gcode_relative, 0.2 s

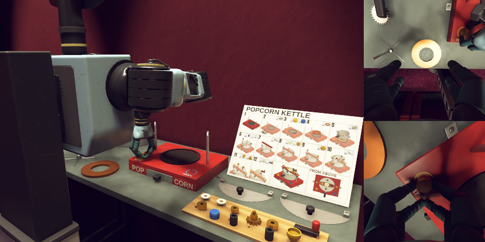R 393 106 888, -1 -1 -100, 86 -50 0, 23, tips 18 -20 130, 19 19 132, -19 5 127, -19 -5 127. L 324 281 1053, 0 0 -100, -1 -100 0, 85, tips 19 51 131, 19 -51 131, -19 -50 131, -19 50 131. Base. Camera -364 -626 1301, 79 56 -25, 57 -82 -1

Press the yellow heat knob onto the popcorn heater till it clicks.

T1 G91 G1 X0.0 Y0.0 Z0.0 A0.0 B0.0 C0.0 S10.9
T1 M100 (thumb) 0.0 -17.7 6.6
T1 M100 (index) 0.0 26.6 12.6
T1 M100 (middle) 0.0 15.1 8.0
T1 M100 (ring) 0.0 -14.1 8.0
T2 G91 G1 X-0.3 Y-0.3 Z0.1 A0.0 B0.0 C0.0 S85.0
